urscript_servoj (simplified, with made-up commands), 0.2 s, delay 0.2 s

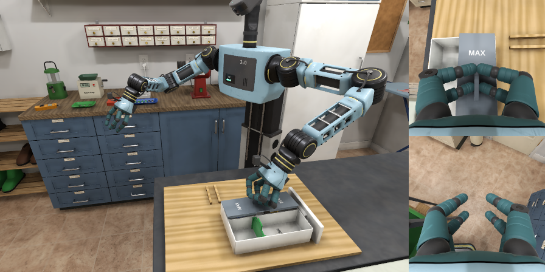R joints 47 40 -42 95 -146 75 -53, 642 -242 143, 64 -1 -77, -1 -100 0, 30, tips 19 -23 131, 19 23 131, -19 24 131, -19 -23 131. L joints 56 94 -80 108 -88 28 -112, 486 420 81, 59 -22 -78, -48 -87 -11, 0, tips 19 7 108, 19 -7 108, -19 -10 109, -19 10 109. Torso joints 791. Base. Camera 938 747 571, -57 -69 -45, -77 64 0
right: servoj([0.8125, 0.6932, -0.7348, 1.6552, -2.5411, 1.3034, -0.9294])
right: rq_move(187)
right: set_thumb([0.019, -0.023, 0.131])
right: set_index([0.019, 0.023, 0.131])
right: set_middle([-0.019, 0.024, 0.131])
right: set_ring([-0.019, -0.023, 0.131])
left: servoj([0.9693, 1.6464, -1.3943, 1.8816, -1.5283, 0.4817, -1.9520])
left: rq_move(255)
left: set_thumb([0.019, 0.007, 0.108])
left: set_index([0.019, -0.007, 0.108])
left: set_middle([-0.019, -0.010, 0.109])
left: set_ring([-0.019, 0.010, 0.109])
set_torso([0.791])
set_base([0.000, 0.000, 0.0000])

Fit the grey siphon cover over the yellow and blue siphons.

left: servoj([0.9659, 1.6453, -1.4049, 1.8605, -1.4214, 0.4655, -2.0357])
left: set_thumb([0.019, 0.006, 0.108])
left: set_index([0.019, -0.006, 0.108])
left: set_middle([-0.019, -0.008, 0.107])
left: set_ring([-0.019, 0.008, 0.107])
set_base([0.000, 0.000, 0.0002])
